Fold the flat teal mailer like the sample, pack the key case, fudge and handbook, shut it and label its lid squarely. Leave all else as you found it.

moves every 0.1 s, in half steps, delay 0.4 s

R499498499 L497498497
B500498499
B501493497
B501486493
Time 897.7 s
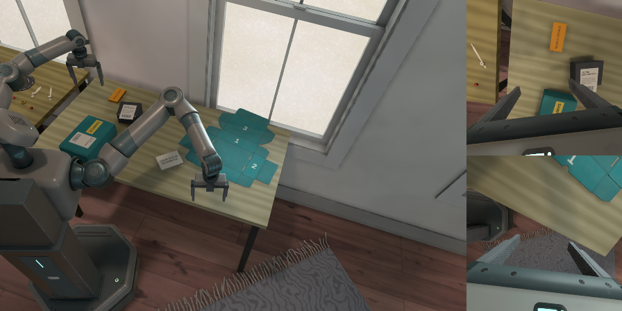C551 R503819442500600500600500504128e458736511 L334795598500600500600500503128e279740533

B502478489
B502471486
B503464483
B504458480
B504452477
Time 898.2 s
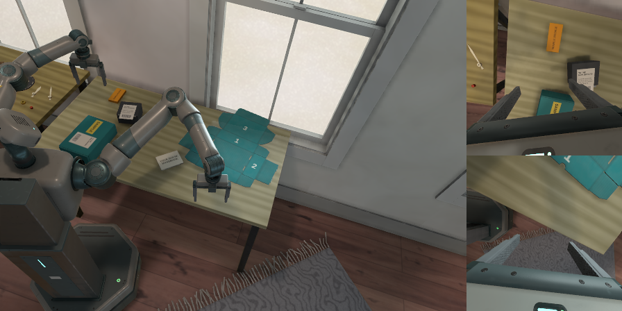C551 R507819440500600500600500502128e461736510 L339795598500600500600500502128e283740534

B504447475
B504443473
R498498496 B504439470
B504436469
B505433468
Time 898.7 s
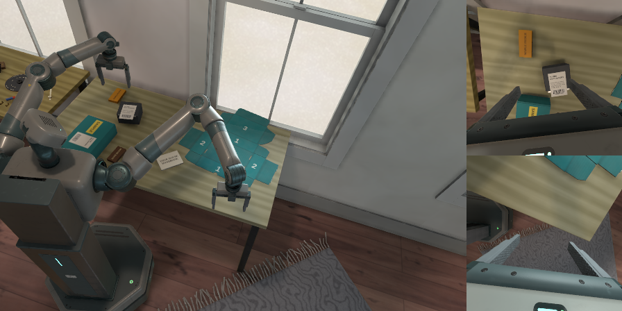C551 R530819430500600500600500495128e487736503 L374795599500600499600500495128e310740539

B505431467
B505430466
B505430466
B505431466
B504433467
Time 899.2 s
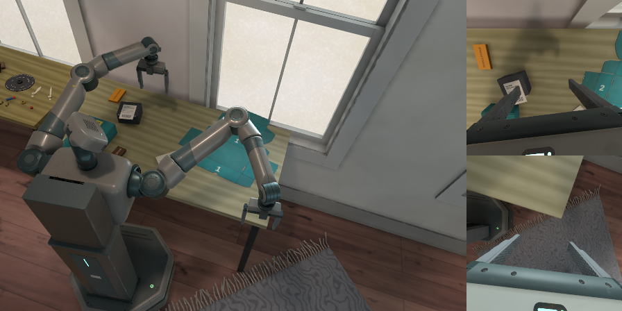C551 R567819408500600500599500483128e536736484 L433795595500600500599500483128e366740543

B504435469
B504438470
B505441472
B503445474
B502449477
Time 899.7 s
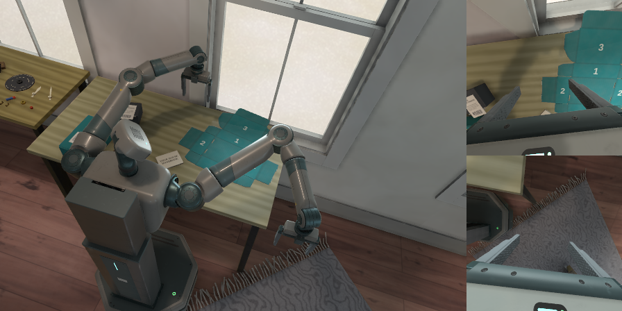C551 R597819385500600500596500472128e571736467 L484795586499600500596500472128e407740542

B501455479
B502461482
B503469485
B504478489
L496504500 B503486492
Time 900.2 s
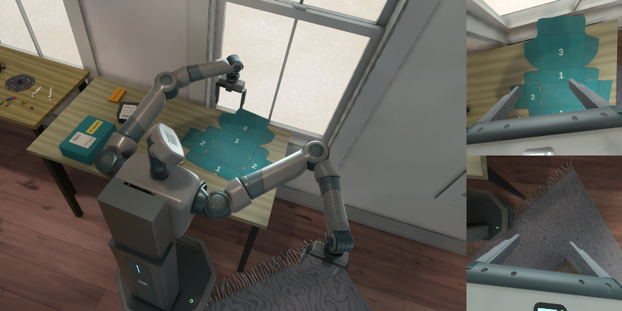C551 R623819360500600500593500463128e611736438 L531794571500600500593500462128e454738534

B502493495
hold
hold
hold
hold
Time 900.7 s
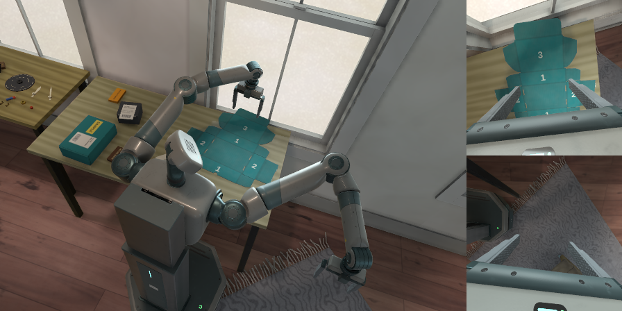C551 R632819351500600500591500459128e622736430 L548795565499600500591500459128e470738531

hold
hold
hold
hold
hold
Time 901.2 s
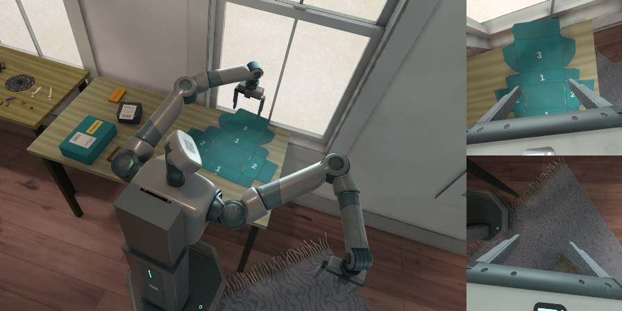C551 R631818351500600500591500459128e622736429 L548795566500600500591500459128e470738531

hold
E501500
E515500
E542500
E577500
E609500
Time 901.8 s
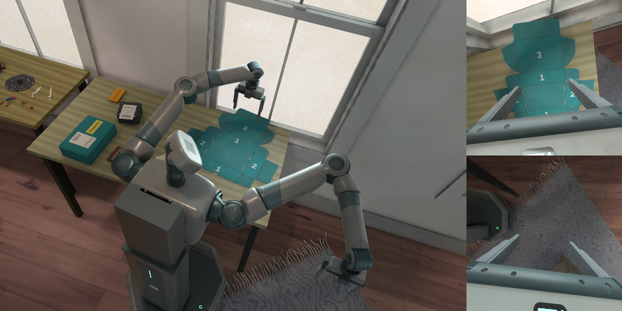C551 R631819351500600500591500459128e622736429 L548795565500600500591500459128e470738531

E631500
E640499
E633499
E612499
E578500
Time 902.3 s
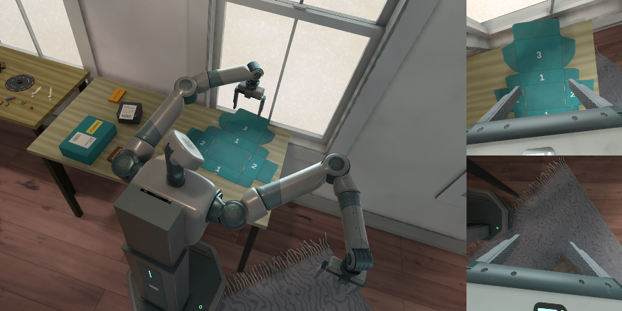C551 R631819351500600500591500459128e623736429 L548795565500600500591500459128e470738531

hold
hold
hold
hold
hold
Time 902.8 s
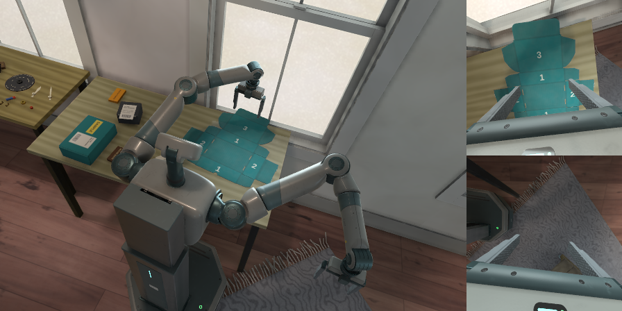C551 R631819351500600500591500459128e623736429 L548795565500600500591500459128e470738531

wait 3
R508502500499500496500
R522498504495498491500
R541494512491496484500
R561488518485494477500e469510581
R578482528481494470500e460518596
R593474536479492462500e452524613
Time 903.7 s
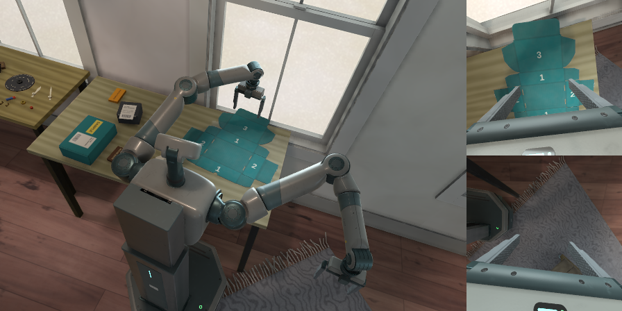C551 R632819351500600500591500459128e622736429 L548795565500600500591500459128e470738531

R605466548477492454500
R612456558473490449500
R613448572474490445500
R610440584473490441500
R603434596475490439500
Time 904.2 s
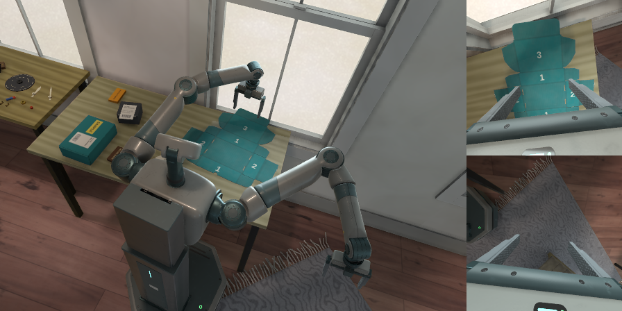C551 R645815356519598489591478464128e617738444 L548795565500600500591500459128e470738531

R591432603477490438500e388568641
R576430610479490439500e381574633
R560432612483490440500e375574624
R544436612486492444500e371578612
R526442609491492446500e370576600
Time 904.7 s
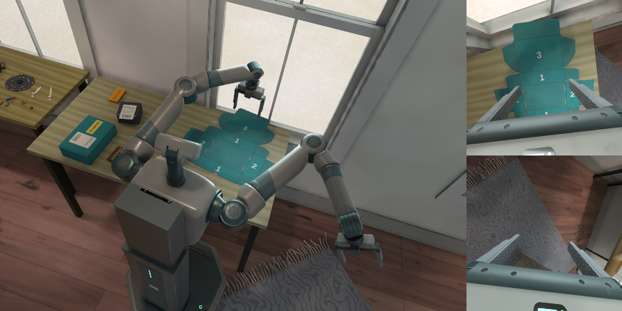C551 R665805369551582476579444476128e606744462 L548795565500600500591500459128e470738531

R514448602495494452500e373572587
R500458591496494457500e376566576
R493466579498496463500e383560564
R487474566500496469500e394558552
R487480551501496475500e408544542
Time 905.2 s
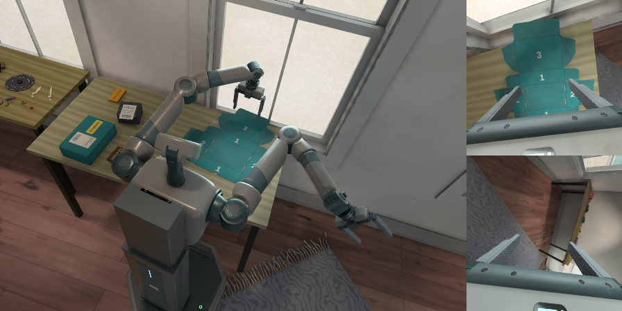C551 R677791392580553472552415488128e586757483 L548795565500600500591500459128e470738531

R490486538501496481500e426536531
R492492523501498487500e440524523
Re455518517
R499502502
hold
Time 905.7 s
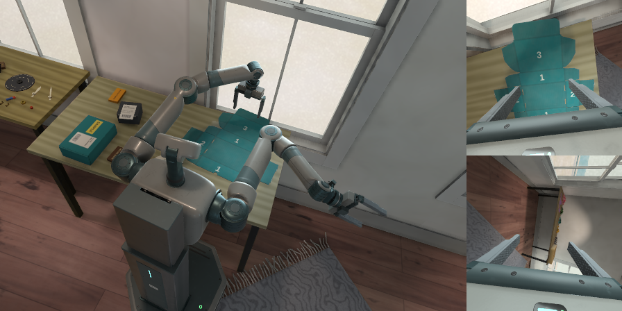C551 R675784408592530474529405491128e569768493 L548795565500600500591500459128e471738531

hold
hold
hold
hold
hold
